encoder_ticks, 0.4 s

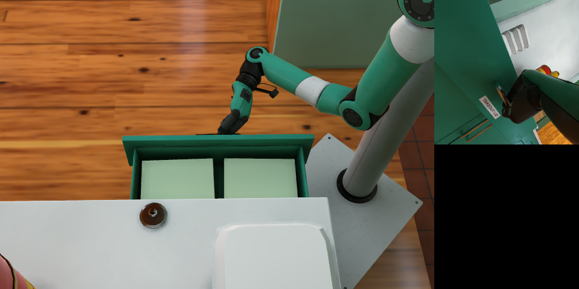R joints 90 0 79 80 -105 -131, 323 -319 48, 78 -6 -62, 55 55 63, 0, tips 20 47 153, 26 65 153, 9 54 82. Camera 905 208 1295, -38 -35 -85, -69 72 1
3073,2046,2945,2956,855,556,0,20,47,153,26,65,153,9,54,82

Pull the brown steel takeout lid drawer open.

3073,2047,2951,2954,854,560,8,21,34,153,23,82,154,9,54,85
